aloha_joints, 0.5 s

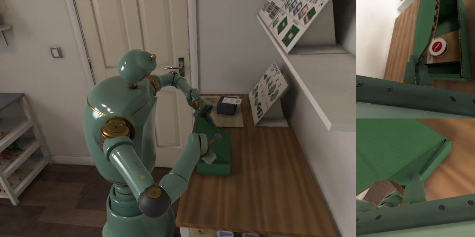R joints 86 54 -80 130 100 -67 45, 429 -86 109, 14 58 -81, 77 -58 -28, 0. L joints 50 74 -53 142 60 -36 -34, 443 143 140, 54 -70 -46, -59 7 -81, 4. Torso joints 237. Base. Camera 485 -972 845, -16 85 -51, 99 15 -7
[0.870, 1.290, -0.929, 2.481, 1.046, -0.620, -0.587, 0.04, 1.509, 0.938, -1.396, 2.270, 1.746, -1.176, 0.791, 0.00, 0.237, 0.000, 0.000, 0.000]

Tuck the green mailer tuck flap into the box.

[0.872, 1.288, -0.932, 2.477, 1.053, -0.619, -0.595, 0.00, 1.813, 0.888, -1.358, 2.363, 1.913, -1.326, 1.028, 0.00, 0.237, 0.000, 0.000, 0.000]
